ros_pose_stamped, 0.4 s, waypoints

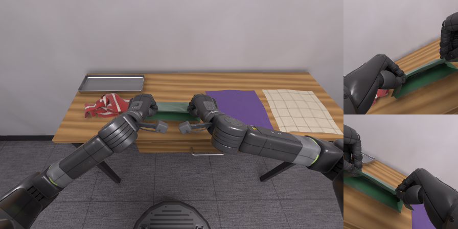R 450 -73 933, 42 24 -88, 90 3 43, 0, tips 14 45 124, 21 51 126, 3 47 126, -13 47 122, -28 48 109. L 451 65 933, 42 -24 -88, -90 2 -43, 0, tips 14 -44 125, 21 -51 126, 3 -50 125, -13 -47 122, -28 -49 110. Base. Head 0 50. Camera 87 0 1379, 61 0 -79, 0 -100 0
right_pose: {position: {x: 0.4501, y: -0.0729, z: 0.9326}, orientation: {x: 0.657, y: 0.712, z: 0.236, w: 0.074}}
right_gripper: {position: 0.0000}
right_thumb: {thumb_x: 0.0139, thumb_y: 0.0446, thumb_z: 0.1236}
right_index: {index_x: 0.0214, index_y: 0.0514, index_z: 0.1260}
right_middle: {middle_x: 0.0029, middle_y: 0.0471, middle_z: 0.1260}
right_ring: {ring_x: -0.0126, ring_y: 0.0468, ring_z: 0.1217}
right_little: {little_x: -0.0279, little_y: 0.0485, little_z: 0.1094}
left_pose: {position: {x: 0.4505, y: 0.0653, z: 0.9335}, orientation: {x: -0.660, y: 0.709, z: -0.238, w: 0.072}}
left_gripper: {position: 0.0000}
left_thumb: {thumb_x: 0.0137, thumb_y: -0.0437, thumb_z: 0.1246}
left_index: {index_x: 0.0211, index_y: -0.0509, index_z: 0.1258}
left_middle: {middle_x: 0.0034, middle_y: -0.0501, middle_z: 0.1250}
left_ring: {ring_x: -0.0127, ring_y: -0.0468, ring_z: 0.1217}
left_little: {little_x: -0.0279, little_y: -0.0490, little_z: 0.1095}
base: {forward: 0.0000, left: 0.0000, turn_left: 0.000}
head: {pan: 0.000, tilt: 0.872}

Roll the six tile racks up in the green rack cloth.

right_pose: {position: {x: 0.4423, y: -0.0730, z: 0.9299}, orientation: {x: 0.657, y: 0.707, z: 0.248, w: 0.081}}
right_thumb: {thumb_x: 0.0190, thumb_y: 0.0708, thumb_z: 0.1105}
right_index: {index_x: 0.0195, index_y: 0.0335, index_z: 0.1178}
right_middle: {middle_x: 0.0047, middle_y: 0.0390, middle_z: 0.1212}
right_ring: {ring_x: -0.0126, ring_y: 0.0476, ring_z: 0.1217}
right_little: {little_x: -0.0278, little_y: 0.0492, little_z: 0.1094}
left_pose: {position: {x: 0.4427, y: 0.0662, z: 0.9298}, orientation: {x: -0.660, y: 0.705, z: -0.246, w: 0.082}}
left_thumb: {thumb_x: 0.0185, thumb_y: -0.0730, thumb_z: 0.1106}
left_index: {index_x: 0.0192, index_y: -0.0330, index_z: 0.1177}
left_middle: {middle_x: 0.0049, middle_y: -0.0421, middle_z: 0.1208}
left_ring: {ring_x: -0.0127, ring_y: -0.0475, ring_z: 0.1217}
left_little: {little_x: -0.0278, little_y: -0.0494, little_z: 0.1095}
base: {forward: 0.0001, left: 0.0000, turn_left: 0.000}
